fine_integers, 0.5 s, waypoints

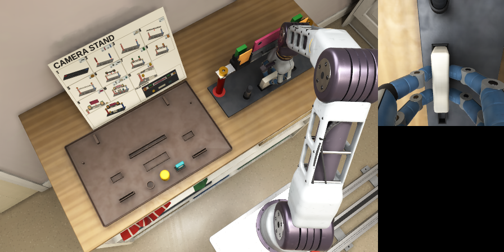R 731 -312 68, 0 0 -100, 100 0 0, 16, tips 18 -16 146, 18 16 146, -18 16 146, -18 -16 146. Camera 418 272 1097, 29 -19 -94, -54 -84 0
73065,-31209,6829,22218,22175,-34,1584,1832,-1594,14598,1842,1590,14604,-1842,1577,14614,-1842,-1615,14573

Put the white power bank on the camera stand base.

73065,-31210,6429,22229,22186,105,2052,1832,-1885,14647,1842,1905,14651,-1842,1893,14666,-1842,-1910,14618
